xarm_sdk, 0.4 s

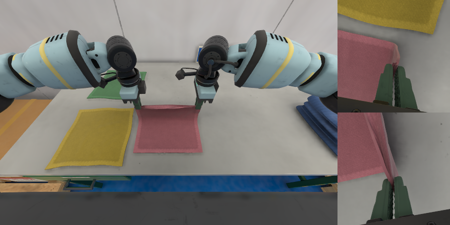R 515 -120 912, 1 0 -100, 100 -1 1, 5. L 515 125 912, 2 0 -100, 100 1 2, 5. Base. Head 0 52. Camera 202 0 1265, 61 0 -79, 0 -100 0
right.set_servo_cartesian([515.3, -120.2, 911.6, 179.4, 0.2, 89.6])
right.set_gripper_position(37)
left.set_servo_cartesian([514.6, 125.0, 912.1, 179.1, 0.3, 90.6])
left.set_gripper_position(40)
base.move(0.0, 0.0, 0.0)
head.move(0.0, 52.0)

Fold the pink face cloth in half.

right.set_servo_cartesian([481.5, -119.0, 912.2, 176.6, 0.1, 89.7])
right.set_gripper_position(0)
left.set_servo_cartesian([480.9, 126.7, 912.1, 176.5, 0.4, 90.6])
left.set_gripper_position(26)
base.move(0.0, -0.1, 0.0)
